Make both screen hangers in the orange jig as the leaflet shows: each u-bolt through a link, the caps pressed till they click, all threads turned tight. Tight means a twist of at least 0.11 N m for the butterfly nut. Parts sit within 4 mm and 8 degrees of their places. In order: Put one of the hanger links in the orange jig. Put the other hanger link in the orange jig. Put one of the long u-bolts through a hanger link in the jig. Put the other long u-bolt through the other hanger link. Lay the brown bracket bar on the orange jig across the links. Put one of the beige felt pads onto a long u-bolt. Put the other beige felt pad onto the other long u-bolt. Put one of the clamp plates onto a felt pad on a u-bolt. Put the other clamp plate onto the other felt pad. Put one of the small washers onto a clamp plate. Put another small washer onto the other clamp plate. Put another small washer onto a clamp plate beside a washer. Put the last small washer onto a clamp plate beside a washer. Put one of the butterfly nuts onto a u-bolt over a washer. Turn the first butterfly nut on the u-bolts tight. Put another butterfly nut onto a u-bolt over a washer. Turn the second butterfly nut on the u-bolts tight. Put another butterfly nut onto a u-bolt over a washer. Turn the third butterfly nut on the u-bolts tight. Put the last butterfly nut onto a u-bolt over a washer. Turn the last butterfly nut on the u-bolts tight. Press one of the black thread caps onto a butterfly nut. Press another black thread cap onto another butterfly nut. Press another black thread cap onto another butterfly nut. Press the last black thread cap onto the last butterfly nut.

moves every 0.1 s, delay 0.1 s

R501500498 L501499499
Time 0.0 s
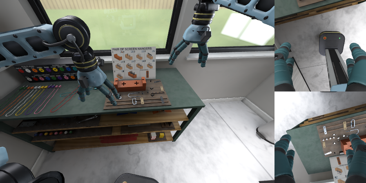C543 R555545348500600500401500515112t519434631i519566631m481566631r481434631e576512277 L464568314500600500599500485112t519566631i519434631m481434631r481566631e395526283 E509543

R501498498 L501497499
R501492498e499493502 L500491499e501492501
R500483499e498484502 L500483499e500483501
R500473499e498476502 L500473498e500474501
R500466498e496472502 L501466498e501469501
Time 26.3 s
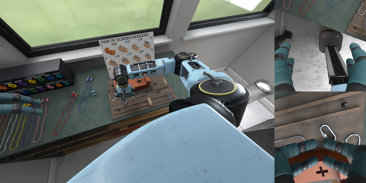C559 R481638327500600501400500494007t519488610i519512609m481512609r481488609e557576335 L415563266500600500580500559112t519566631i519434631m481434631r481566631e389522196 E464558

hold
hold
R501508500
R501519500
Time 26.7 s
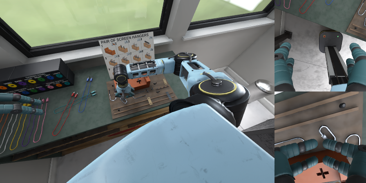C559 R481639327500600500400500495007t519488610i519512609m481512609r481488609e557576335 L415563266500600500580500560112t519566631i519434631m481434631r481566631e389522196 E464558

R501531501500499501500
R501539502
R502540501
R502536501
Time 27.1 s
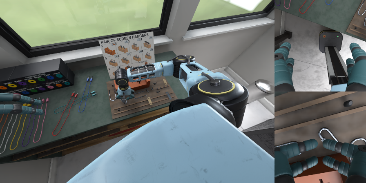C559 R481648328500600499400500494007t519488610i519512609m481512609r481488609e556579334 L415563266500600500580500560112t519566631i519434631m481434631r481566631e389522196 E464558

R502527500
R501519500501500500500
R500511499
hold
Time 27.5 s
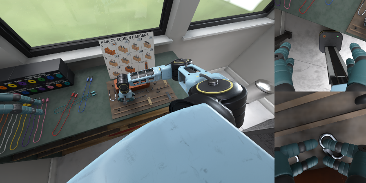C559 R481657328500600500400500494007t519488610i519512609m481512609r481488609e555583332 L415563266500600500580500559112t519566631i519434631m481434631r481566631e389522196 E464558

hold
hold
hold
Rt500506499i500495500m500495500r500505500
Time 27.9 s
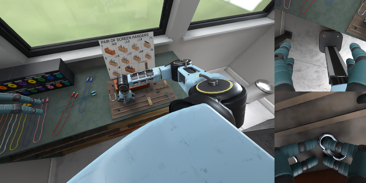C559 R481657328500600500400500494007t519488610i519512609m481512609r481488609e555583332 L415563266500600500580500560112t519566631i519434631m481434631r481566631e389522196 E464558

hold
Ri500495500m500495500
Rt500499500i500500499m500495500r500505500
Rt500503497i500494496m500496497r500504497
